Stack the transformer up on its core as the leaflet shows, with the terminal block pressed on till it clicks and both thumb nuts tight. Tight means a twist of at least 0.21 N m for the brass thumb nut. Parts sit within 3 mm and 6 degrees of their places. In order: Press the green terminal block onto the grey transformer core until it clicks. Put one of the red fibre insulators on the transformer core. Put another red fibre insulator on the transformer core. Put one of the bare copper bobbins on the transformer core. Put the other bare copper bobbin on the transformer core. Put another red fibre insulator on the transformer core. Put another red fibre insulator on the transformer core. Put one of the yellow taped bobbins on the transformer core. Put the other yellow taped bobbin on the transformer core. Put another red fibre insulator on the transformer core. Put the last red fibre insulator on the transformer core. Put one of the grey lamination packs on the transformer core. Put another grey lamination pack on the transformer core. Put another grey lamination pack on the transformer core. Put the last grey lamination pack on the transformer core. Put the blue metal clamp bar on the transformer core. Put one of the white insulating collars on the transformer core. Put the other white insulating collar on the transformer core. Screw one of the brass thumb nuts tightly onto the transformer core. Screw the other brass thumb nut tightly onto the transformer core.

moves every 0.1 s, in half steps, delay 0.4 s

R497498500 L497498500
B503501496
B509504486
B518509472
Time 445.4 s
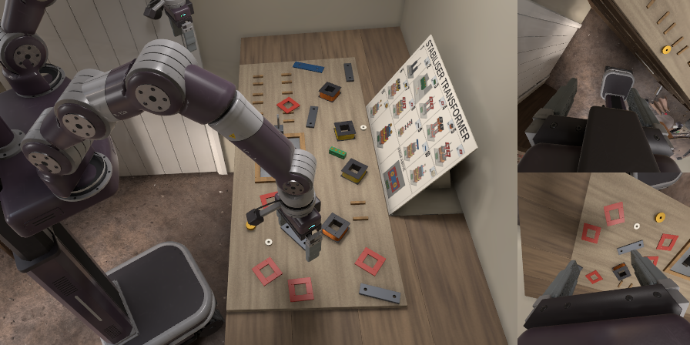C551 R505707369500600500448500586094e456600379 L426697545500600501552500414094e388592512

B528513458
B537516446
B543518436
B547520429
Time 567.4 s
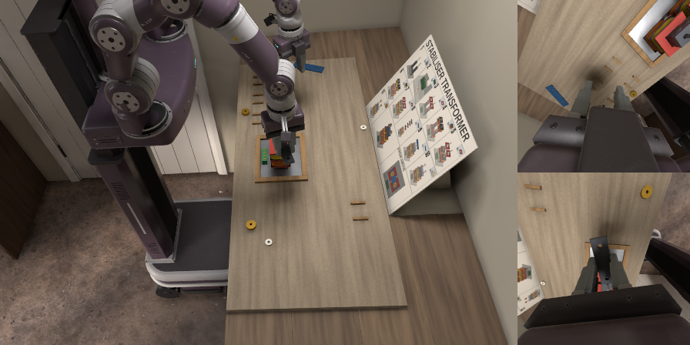C551 R500711436500600499403500475025e455598442 L510708510503600498413502450042e462601526

R492504553503510500500 L524544597503462500500
R493504538 L524544597503464500500
R495502524 L521542593503468500500
R497500510 L519540583503476500500
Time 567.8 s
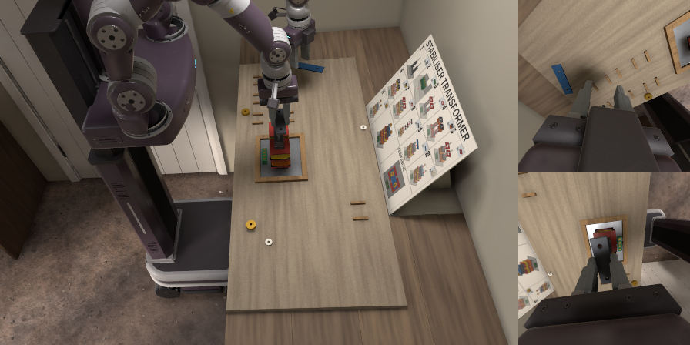C551 R498704457500600499400500497025e451595451 L516715534501600498432500426042e469606537

L517538567502484499500
L511538549502490499500
L506538532
R497498500 L503530518
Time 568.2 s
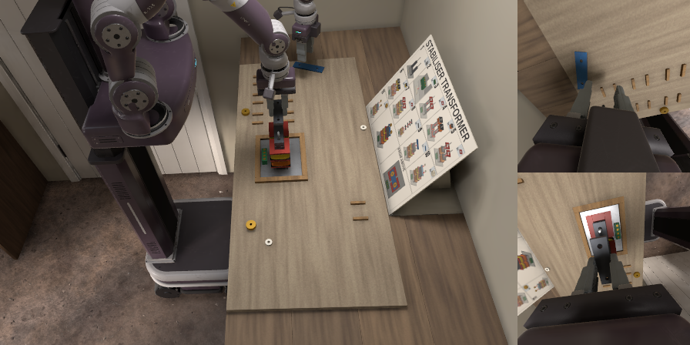C551 R497705466500600500400500501025e452595455 L522725554500600499453499411042e476615548

L500520507
L498508501
hold
hold
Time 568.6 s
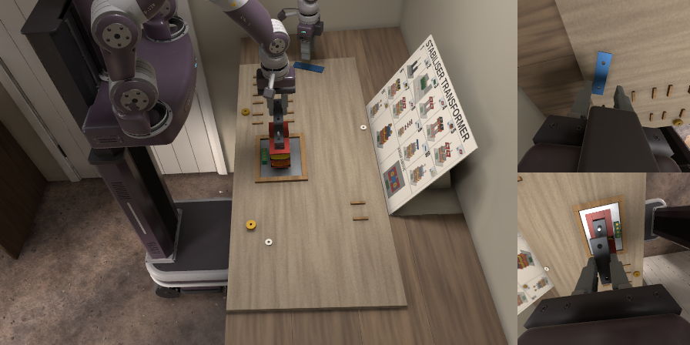C551 R497705466500600500400500501025e452595455 L525733565500600499461499408042e480623555

hold
hold
R499498498 L498498497
R499498496
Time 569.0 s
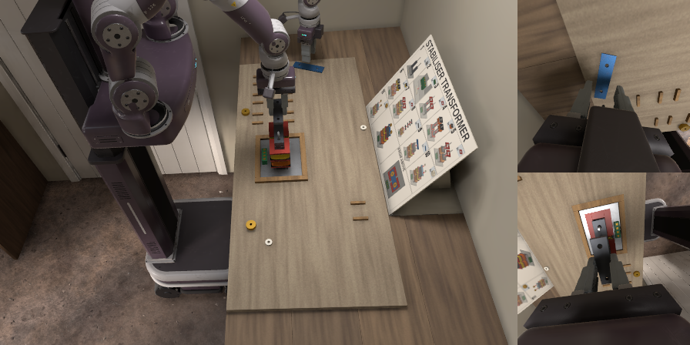C551 R497705466500600500400500501025e452595455 L525736566500600500461500408042e481625556

L498498497
hold
R497498500 L499498498
hold
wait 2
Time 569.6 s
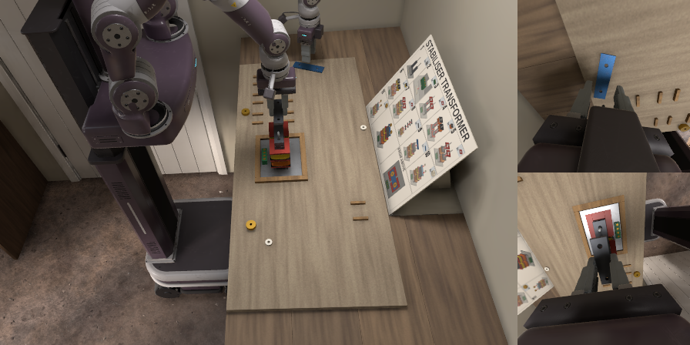C551 R497705466500600500400500501025e452595455 L525736566500600500461500408042e481625555

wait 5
R496504491 L497516500
R495510484 L496534501
R496512481 L497542502500502500500
R496512481 L497538502
R495512484499498498500 L497530500
R496510491 L497520500
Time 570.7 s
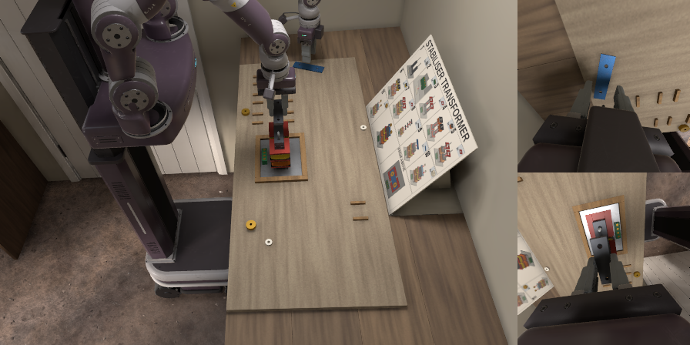C551 R497706465500600500400500501025e452596454 L525737566500600500461500408042e481626555

R496512495 L497508500
R499518498 L497502500
R499524498
R497528500
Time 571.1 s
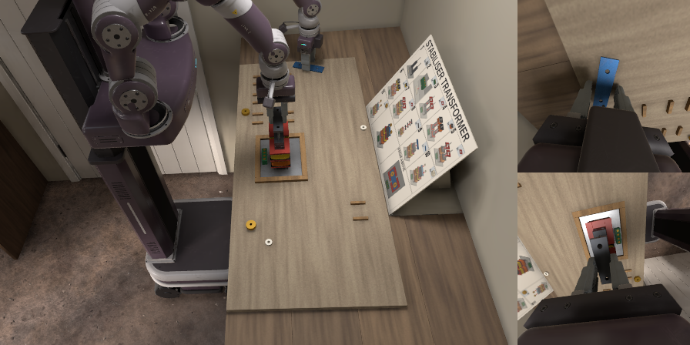C551 R497709462500600500400500500025e453597453 L525746566500600500460500408042e484633556

R497526500
R497520500
R497510500
hold
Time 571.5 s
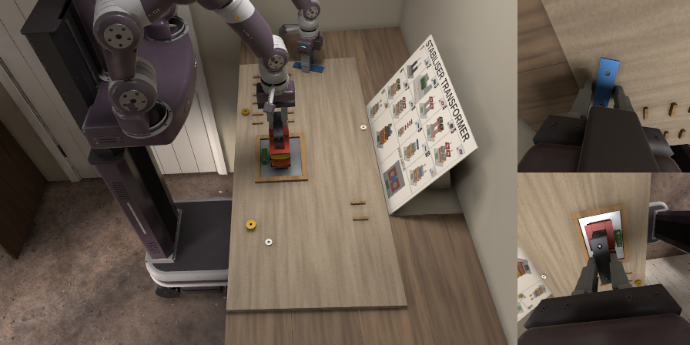C551 R496713461500600500400500500025e456599454 L525747566500600500460500408042e484634556

hold
R499500498500500500513 L499498498499500498460
L499498498499500498460
L497498500500500500460
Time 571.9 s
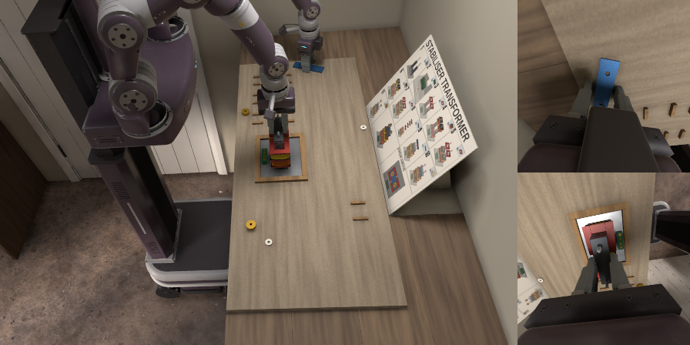C551 R496718461500600500400500500025e458602454 L525747566500600500460500408042e484634556

hold
L497498500500500500462
hold
R496490495 L498488497
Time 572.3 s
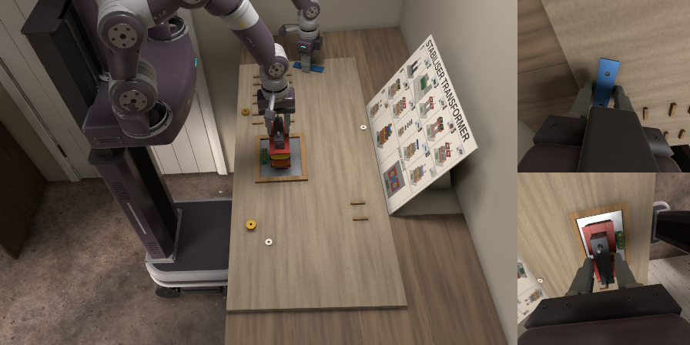C551 R496718461500600500400500500038e458602454 L525747566501600499460500408042e484634556

R496476491 L497472490
R493472470 L492454471500502500500
R491478440 L484442445500508500500
R487494415 L479440421500516500500
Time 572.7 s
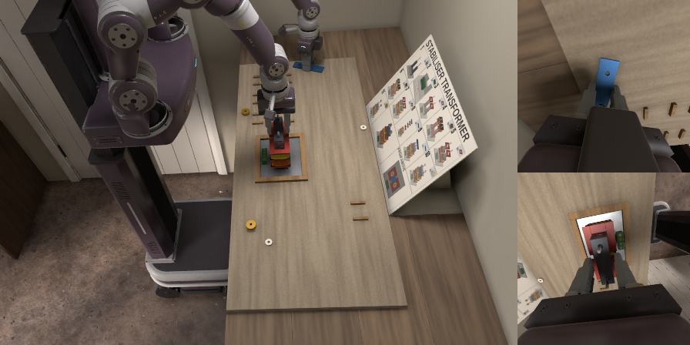C551 R496718461500600500400500500038e458602454 L525747566501600499460500408029e484634557

R485510402 L476446406500526500500
R487520398500500500500 L473454398501532502500
R486526399 L473458398500536503500
R487528401 L473458398498536501500
